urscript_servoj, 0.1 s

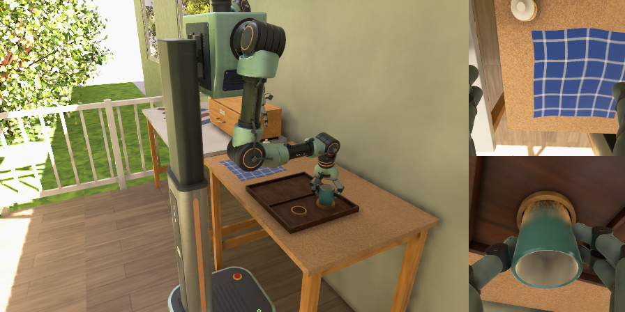R joints -14 -1 105 7 -77 -120, 393 -202 62, 24 13 -96, -48 87 0, 49, tips 0 -34 145, 12 32 147, -12 33 146. L joints -59 145 112 102 -18 136, 403 370 210, 0 0 -100, 0 -100 0, 126, tips 0 75 145, 12 -74 147, -12 -74 147. Torso joints 885. Base. Camera -371 -1013 677, 38 84 -39, 91 -42 -2
servoj([-0.2507, -0.0138, 1.8267, 0.1237, -1.3357, -2.0959]) # right
rq_move(156) # right
set_thumb([0.000, -0.034, 0.145]) # right
set_index([0.012, 0.032, 0.147]) # right
set_middle([-0.012, 0.033, 0.146]) # right
servoj([-1.0270, 2.5236, 1.9622, 1.7802, -0.3104, 2.3751]) # left
rq_move(0) # left
set_thumb([0.000, 0.075, 0.145]) # left
set_index([0.012, -0.074, 0.147]) # left
set_middle([-0.012, -0.074, 0.147]) # left
set_torso([0.885])
set_base([0.000, 0.000, 0.0000])

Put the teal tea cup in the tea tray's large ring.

rq_move(185) # right
set_thumb([0.000, -0.030, 0.145]) # right
set_index([0.012, 0.029, 0.146]) # right
set_middle([-0.012, 0.029, 0.146]) # right
rq_move(21) # left
set_thumb([0.000, 0.065, 0.145]) # left
set_index([0.012, -0.064, 0.147]) # left
set_middle([-0.012, -0.064, 0.147]) # left
